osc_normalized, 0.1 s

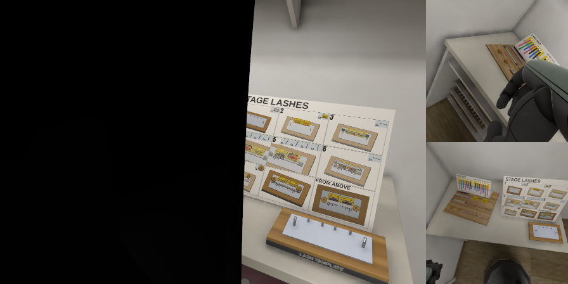R 456 -118 195, 0 0 -100, 67 -74 0, 12, tips 22 34 129, 24 78 130, 8 52 90, -14 49 80. Base. Camera -172 -83 384, 70 -63 -32, -66 -75 3

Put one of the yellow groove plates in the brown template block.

[0.000, 0.000, 0.000, 0.000, 0.000, 0.000, 0.80, 0.000, 0.000, 0.000, 0.000, 0.000, 0.000, 0.000, 0.000, 0.000, 0.000, 0.000, 0.000, 0.122, -0.002, -0.067]
